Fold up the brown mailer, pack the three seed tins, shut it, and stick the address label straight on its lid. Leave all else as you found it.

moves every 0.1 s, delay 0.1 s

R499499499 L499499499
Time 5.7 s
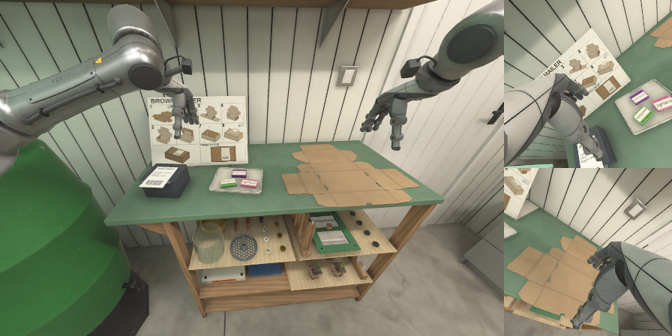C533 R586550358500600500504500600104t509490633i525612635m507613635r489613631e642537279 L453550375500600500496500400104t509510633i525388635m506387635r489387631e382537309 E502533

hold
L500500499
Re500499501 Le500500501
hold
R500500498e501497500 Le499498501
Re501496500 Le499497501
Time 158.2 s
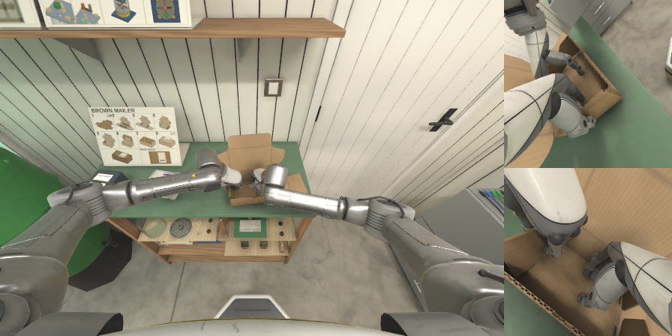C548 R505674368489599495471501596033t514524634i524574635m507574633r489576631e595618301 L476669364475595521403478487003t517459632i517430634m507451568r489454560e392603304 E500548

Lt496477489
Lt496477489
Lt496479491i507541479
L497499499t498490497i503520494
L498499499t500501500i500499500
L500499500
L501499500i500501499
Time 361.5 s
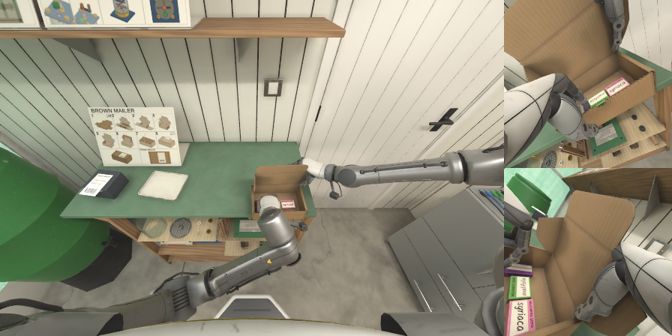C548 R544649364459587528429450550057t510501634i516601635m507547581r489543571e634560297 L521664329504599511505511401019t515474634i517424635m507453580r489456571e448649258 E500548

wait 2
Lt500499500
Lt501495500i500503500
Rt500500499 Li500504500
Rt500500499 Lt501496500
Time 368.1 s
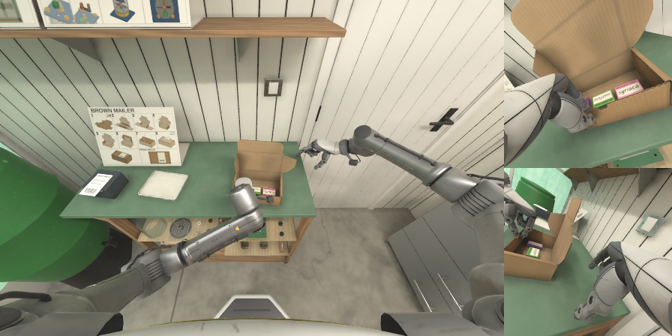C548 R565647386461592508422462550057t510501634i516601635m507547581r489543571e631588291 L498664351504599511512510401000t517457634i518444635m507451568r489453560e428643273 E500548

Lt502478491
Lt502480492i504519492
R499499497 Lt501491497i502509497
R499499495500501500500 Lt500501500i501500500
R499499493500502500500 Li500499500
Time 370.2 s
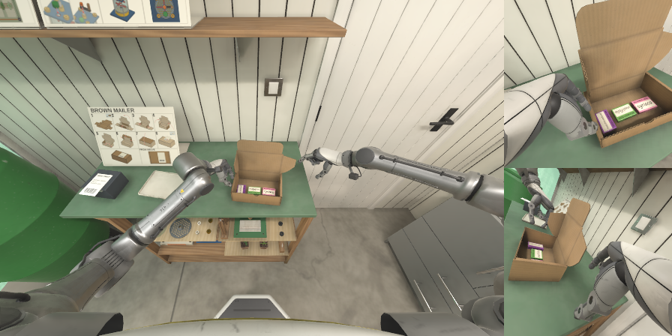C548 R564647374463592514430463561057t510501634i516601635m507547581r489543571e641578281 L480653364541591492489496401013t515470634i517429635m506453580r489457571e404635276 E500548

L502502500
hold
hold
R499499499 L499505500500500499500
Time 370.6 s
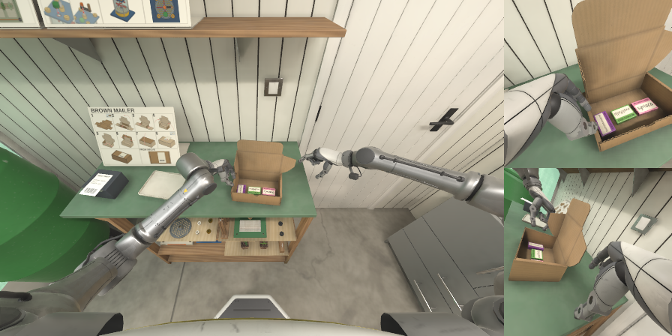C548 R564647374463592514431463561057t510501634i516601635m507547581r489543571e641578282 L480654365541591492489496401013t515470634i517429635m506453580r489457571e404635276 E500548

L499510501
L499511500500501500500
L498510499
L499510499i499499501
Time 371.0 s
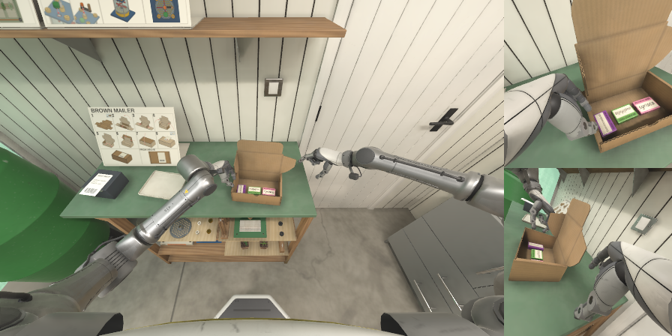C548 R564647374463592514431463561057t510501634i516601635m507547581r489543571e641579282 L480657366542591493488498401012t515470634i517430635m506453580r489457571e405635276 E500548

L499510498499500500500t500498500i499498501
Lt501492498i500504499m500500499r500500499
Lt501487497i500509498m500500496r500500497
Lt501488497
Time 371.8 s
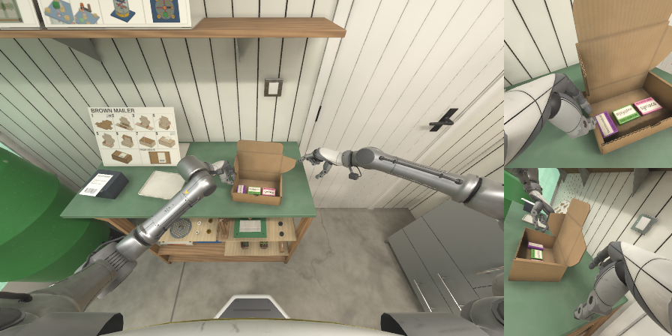C548 R564647374463592514430463561057t510501634i516601635m507547581r489543571e641584280 L480657366542590494488498401005t516465633i517435634m507453578r489457570e405636275 E500548

Re492536489 Lt499506502i498489503m500500502
R499500501e489536489 Lt499505501i498489502
Re486537490 Lt499506502
Re483538490 Li497488503
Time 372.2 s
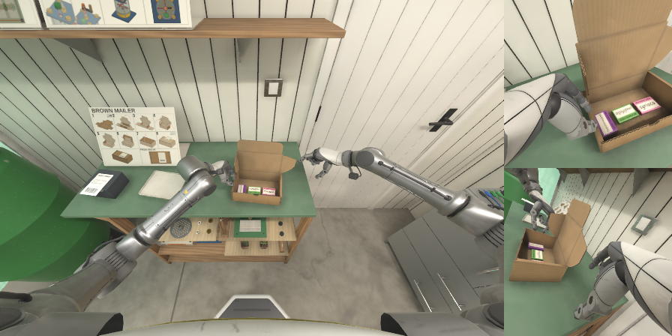C548 R564647374463592514430463561057t510501634i516601635m507547581r489543571e637599275 L480657366542590493488498401007t516467633i517433634m507454580r489457571e405636276 E500548

Re483534492 Lt499507502i497487503
R500500500 Li497486503
Lt499508501i497485502
Lt498509501i496484502
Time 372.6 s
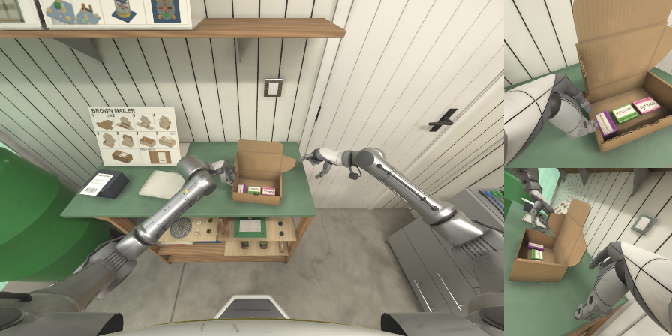C548 R564647375463592514431463561057t510501634i516601635m507547581r489543571e633608272 L480657366542590493488498401008t516468634i517433634m507453580r489457571e405635276 E500548

Li496483502
Lt498509501i496482502
hold
Lt498509502i496481503
R494501500499499501500 Li496480503
R486503500499498502500
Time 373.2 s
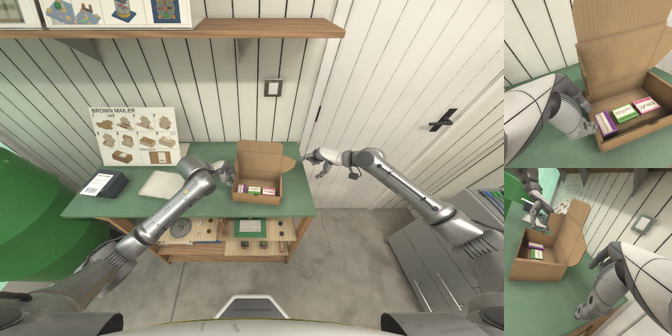C548 R563647375462592513430462561057t510501634i516601635m507547581r489543571e632608273 L480657366542590493488498401012t515471635i516432635m507453580r489457571e405635276 E500548

R482504497499498502500 Li497480502
R483504491499498502500 Li497480502
R486504484501499501500 Li496479502
R490504478503500500500 Lt499506500
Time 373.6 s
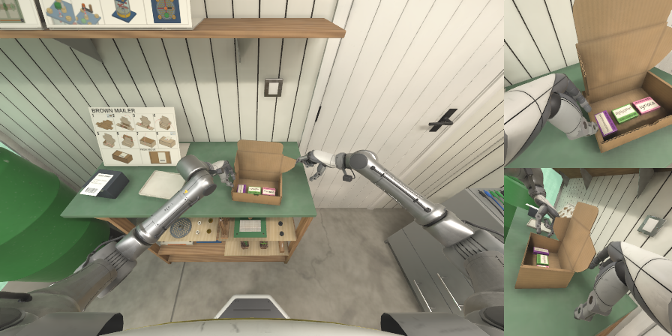C548 R557649371459591512430461560057t510501634i516601635m507547581r489543571e631611272 L480657366542590493488498401013t515472635i516431635m507453580r489457571e405635276 E500548

R490504475505502500500 Lt499505500
R487505475508503500500 Li496478501
R482505478510503500500i502500500 Lt500501500
R477504483510504500500 Lt500499500
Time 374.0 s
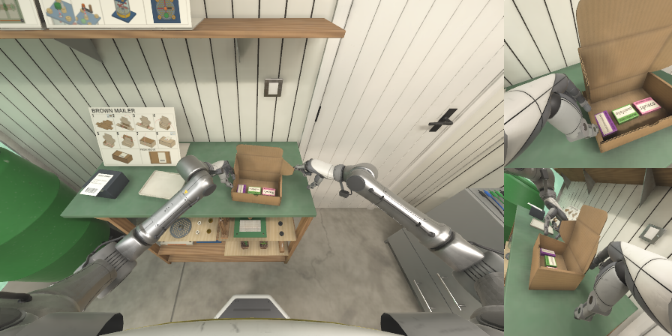C548 R551651361461589523432455558056t510501634i515601635m507547581r489543571e631617260 L480657366542590493488498401018t514474635i516428635m507453580r489457571e404636276 E500548

R474500490508504500500
R473496498505504500500i502501500 Lt500498500
R473494505502505500500
R474493511501507500500i502502500 Lt500497500i497484502
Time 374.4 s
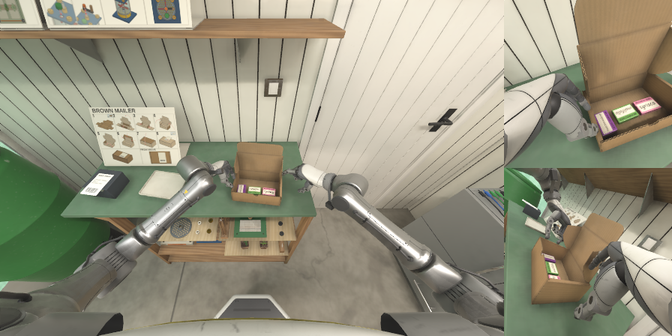C548 R541650360463587533436450559056t510501634i516599635m507547581r489543571e620629256 L480657367542590493488498401018t514474635i516426635m507453580r489457571e405636276 E500548

R476494515501509500500
R478497518500510500500i501504500 Lt501496500
R481499520500510500500 Lt500496499i497485501
R485500521500510499500i500505500
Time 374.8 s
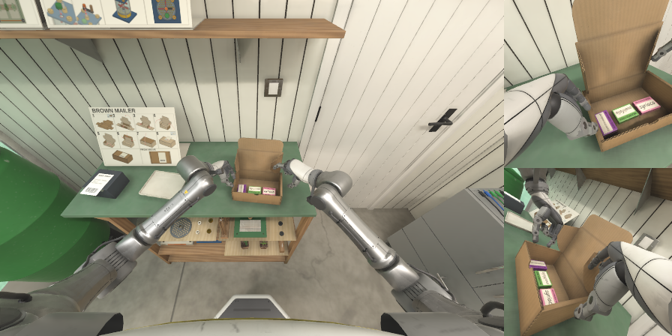C548 R532648367467587538446450567056t510501634i517600636m507547581r489543571e602640258 L480657367543590494488499401015t515470635i516425636m507453580r489457571e405636276 E500548

R488501521500509499500i500504499 Lt500499500i497487501
R491503519501507499500i499504499 Lt500501500i497488501
R494502514501505500500i499503499 Li497489501
R497501507
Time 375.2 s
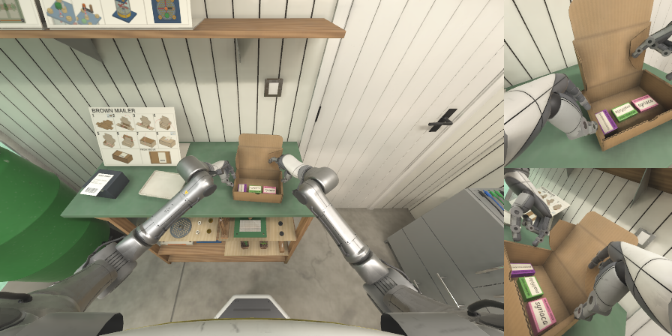C548 R528649375472587541453450573057t510501634i517602635m507547581r489543571e591644262 L480657367543590494488499401014t515470634i516425636m507453580r489457571e405636276 E500548

Li497491501
hold
R502499496500499499500 Li497492501
R505498488500497499500i499502500 Li497493501
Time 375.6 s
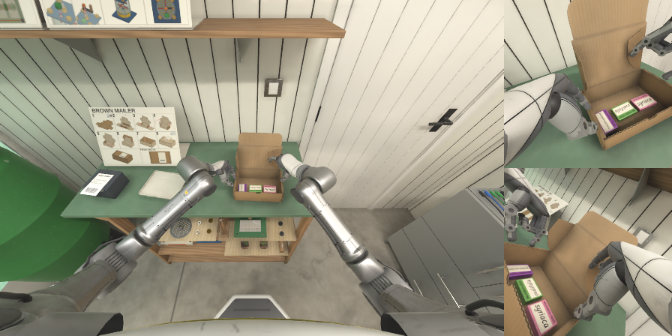C548 R528649374472587541452450572057t510501634i517602635m507547581r489543571e591644261 L480657367543590494488499401014t515470634i516425636m507453580r489457571e405636276 E500548

R507498481500496500500e515498487 Li497494501
R509498478500495501500i499500500
R513499479499494500500 Li497495500
R517500482499494500500
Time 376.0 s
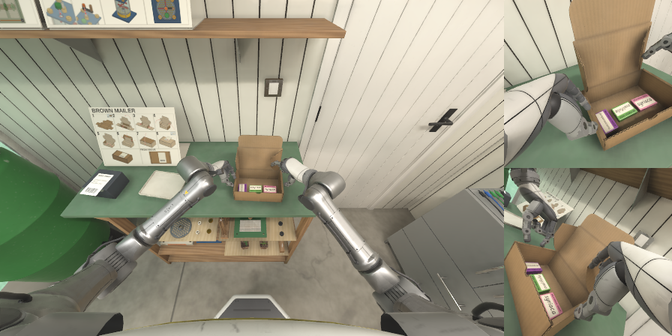C548 R532648365470587539447450569057t510501634i516602635m507547581r489543571e600642255 L480657367543590494488499401014t515470634i516425636m507453580r489457571e405636276 E500548

R521501486500494500500i500500499 Li497496500
R524501490500495500500i500499500 Li497497501
R525502494499496501500 Li497497501
R522501497499496501500 Li498498501
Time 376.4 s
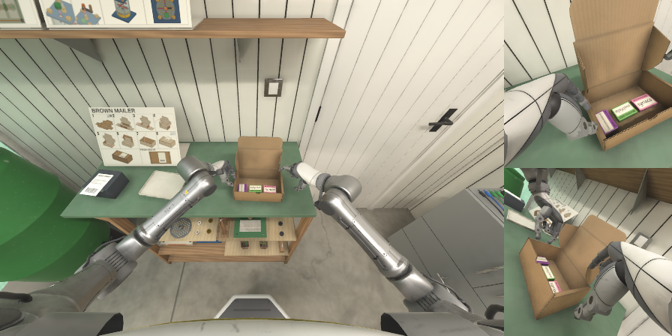C548 R542649360467587537443450565057t510501634i516602635m507547581r489543571e614635251 L480657367543590494488499401014t515470634i516426636m507453580r489457571e405636276 E500548

R515500498i501499500
Li498499501
R501500500
Li498499500
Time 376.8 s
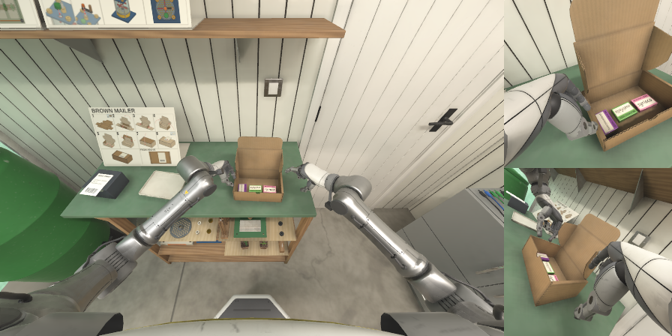C548 R546649360465587536441450564057t510501634i517601635m507547581r489543571e619631250 L480657367543590494488499401014t515470634i516427636m507454580r489457571e405636276 E500548

R499499500 Li498500500
hold
hold
R500500501 Li499501500
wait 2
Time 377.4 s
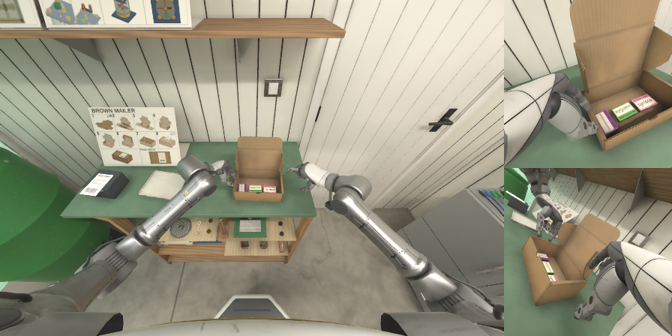C548 R547649360465587536441450564057t510501634i517601635m507547581r489543571e620631251 L480657367543590494488499401013t515470634i516427636m507454580r489457571e405636275 E500548

Li499502499
hold
R499498499i500497500 L499508497
R500489500500502502500t501504500i500494500 L499500497i499503500
R502478501499505504500t501507500i499491500 L500492497
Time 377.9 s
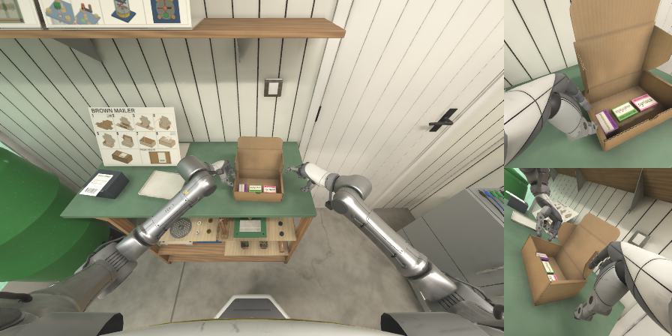C548 R547648360465587536442450564055t510501634i517599635m507547581r489543571e619631250 L480657366542590494488499401014t515470634i516427635m507453580r489457571e405636275 E500548

R501465502498507506500t502510500i500490500 L502488498498497501500i499504500
R499456503498510508500t502510500i500490500 L503489500499494500500i500501500
R492453507499512508500t502510500i500490500 L502500500500495500500
R484453510501514507500t502510500i500490500e456522520 L500511499i500499500
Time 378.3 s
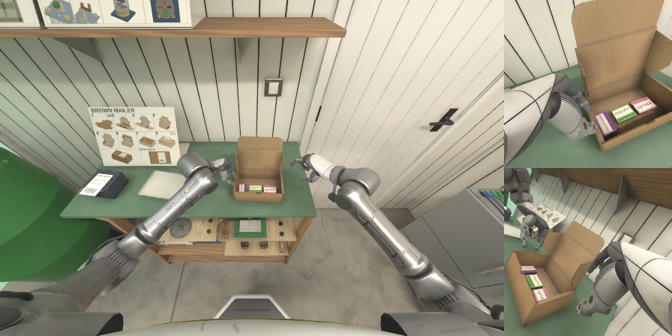C548 R547632362461584538456447572037t512513634i516586635m507547581r489543571e613635252 L481653366542590494494497400012t515470634i516430636m507454580r489457571e407636276 E500548

R478455513502515506500t501509500e446523525 L499515499
R474457514502515506500t501507500i500495500 L499513499
R471459515503515506500t500499500i500499500 L499511498
R469464518503515505500t500507499i501488498m500500498r500500499
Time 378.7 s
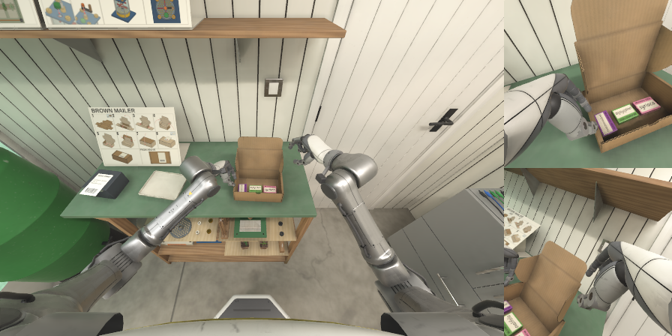C548 R538612368462579549479441578023t514523634i516577635m507547580r489543571e589643265 L481657367543590496494498400011t515470634i517431635m507453580r489457571e408637275 E500548

R465478523503515505500t500499500i500499500m500500499r500500501e451502530 Li499497501
R461493527503514505500t500503500i499500500m500500501r500500501e468497524 Li498497501
R468505523503510503500t501510498i501492498m500500499r500500499e480497515 Li498496501
R477512516503506502500t502525494i503477493m500500497r500500497e489499506
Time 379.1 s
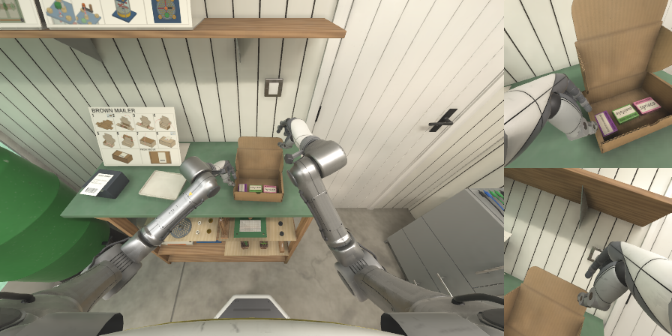C548 R523604379467574559500438578019t514525634i516574635m507547580r489543572e573642276 L481657367543590496495498400011t515470634i517431635m507453580r489457571e408637275 E500548

R487518508502503501500t500499501i500503501m500500501r501500500e502501499 Li498495501
R495521503i498512503m500500502r500500501e511501495 Li497494501
R499521501e509502492
R501517501e503503492 Lt500501501
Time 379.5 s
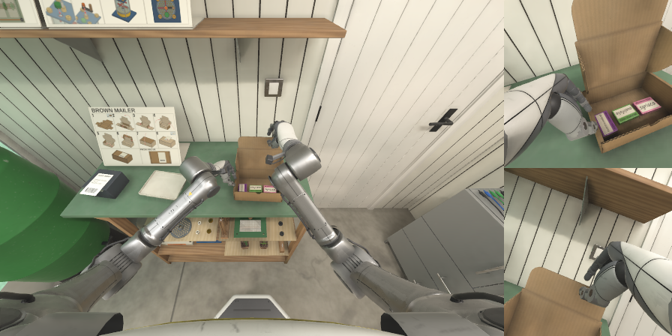C548 R519612383470572562504436577014t515529634i517572635m507547580r489543571e575643274 L481657367543590496494498400011t515470634i517431635m507453580r489457571e408637275 E500548

R500510500e500502495 Li497494502
Re500501498 Li497493502
hold
hold
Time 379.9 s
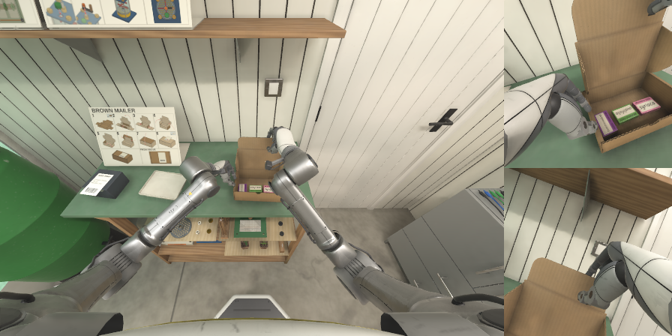C548 R518616383469572562504436577017t515527635i516574635m507547580r489543571e575644272 L481657367543590496494498400011t515469634i517431635m507453580r489457571e408637275 E500548

Li497492501
R500500501 Lt500502500
Rt501506500i500498500 Li497491501
R500500500t501507500i500496500
Rt501507500 Lt500503500
Rt501505500i500496500
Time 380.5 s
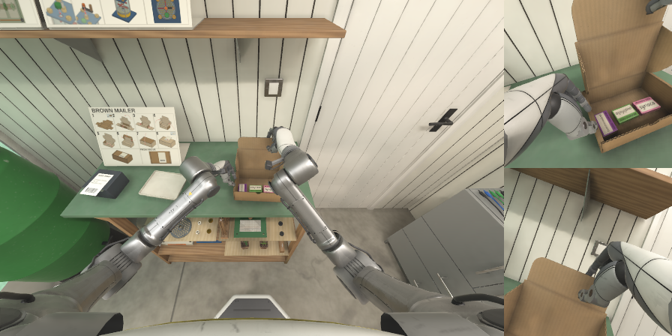C548 R518616383469572562504436577010t516533635i517572635m507547580r489543571e575644272 L481657367543590496494498400011t515469634i517430635m507453580r489457571e408637275 E500548

Rt501505500i500496500 Li496490502
Rt501505500i500496500
Rt501505500i500496500
Rt501505500i500495500 Lt500501501i497489502
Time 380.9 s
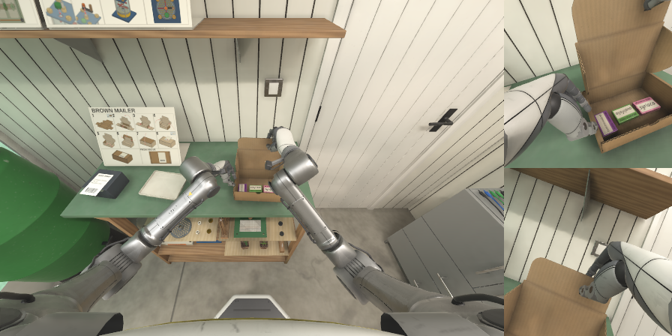C548 R518616383469572562504436577002t517539635i517567635m507547580r489543571e575644272 L481657367543590496494499400013t515471634i516431635m507453580r489457571e408637275 E500548

Rt501505500i501495500
Rt501505500i501495500
Rt500504498i500496498 Li497489502
Rt501511495i502488495m500500497r500500498
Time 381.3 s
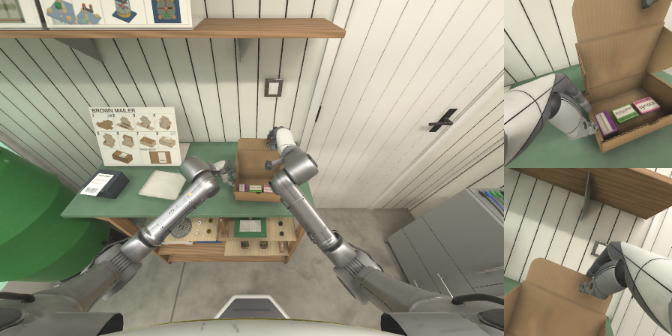C548 R518616383469572562504436577000t517543635i517564636m507547580r489543571e575644273 L481657367543590496494498400013t515471635i516430635m507453580r489457571e408637275 E500548

Rt502518492i503482493r500500497 Lt500501500i497488502
Rt502519492m500500496r500500497 Li496488502
R501501501503501500500t502518493m500500497r500500497
R502503502508501500500t502518493m500500497r500500497e499505489 Lt500499500i496487501
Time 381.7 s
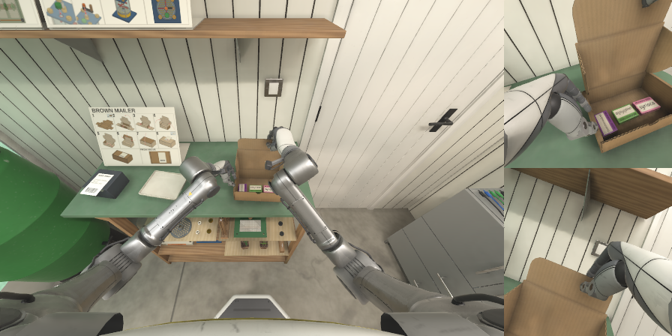C548 R518616383469572562504436577000t518544634i517561634m507547576r489544568e575644272 L481657367543590496494499400013t515471635i516430636m507453580r489457571e408637275 E500548

R502506501512501500500t502518493m500500497r500500497e503506483
R502511497514501499500t502518493m500500497r500501497e501508477
R502515494514500499500t501517493i503483493m500500497r500501497e496510472 Li496487502
R502517494513500500500t501515494m500500497r500501497e489511470 Li497488502
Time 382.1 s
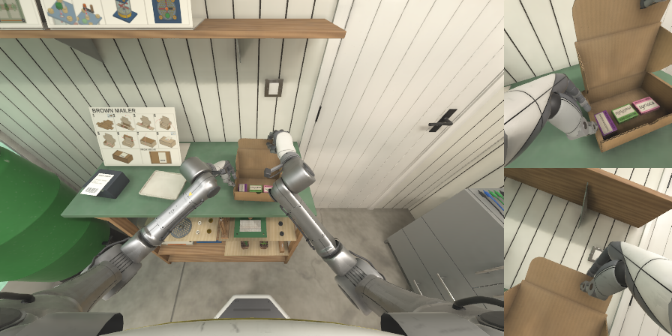C548 R519618383471560574504423564000t518547633i517563635m507548572r489544564e575647264 L482657367543590496494499400013t515470634i516429635m507453580r489457571e408637276 E500548

R502518495511500500500t500512495m500500497e480511470
R502520496509500499500t501512495m500500497r500501498e472511471
R501517498506500499500t500511496m500501498e474508477
R501513500t500509496r500502499
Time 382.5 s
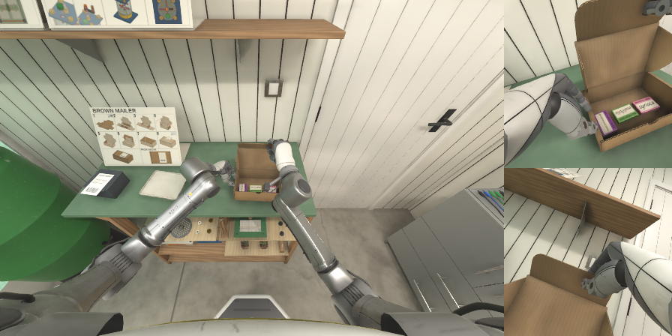C548 R519622380471548583503414551000t519552631i517565635m507548569r489545561e567651254 L482657368543590497494499400013t515470635i516429636m507453580r489457571e408637276 E500548

Rt500508496m500501499
Rt500508496
Rt500509496 Li497488501
Rt500509496i504479492
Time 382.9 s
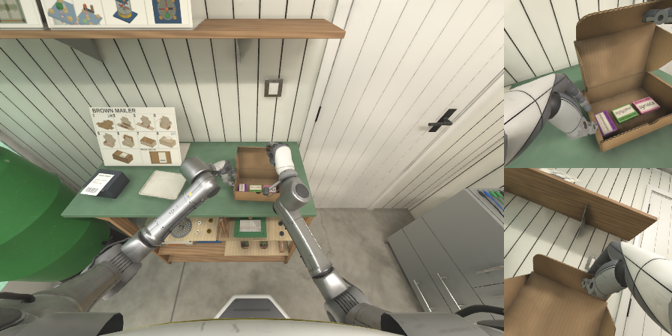C548 R519623380471547584503413549000t519552631i517565635m507549568r489547560e565651252 L481657368543590497494499400013t515470635i516429636m507453580r489457571e408637276 E500548

Rt500509496e507499503 Lt500500499
Rt499509496e515498506
Rt500506497i502484494e517497507
R501505499t500502499i500494498e514498503
